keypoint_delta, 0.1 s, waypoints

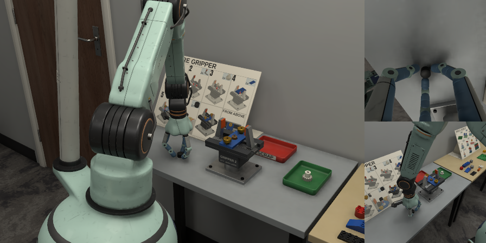R -33 767 1298, 0 100 1, 100 0 10, 28, tips 0 -22 146, 19 11 146, -19 11 145. Base. Camera 1562, -1 44 90, 100 3 0

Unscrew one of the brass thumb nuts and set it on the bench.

R500484499494501500506501502t500498500i502501500m498501502 B500500500
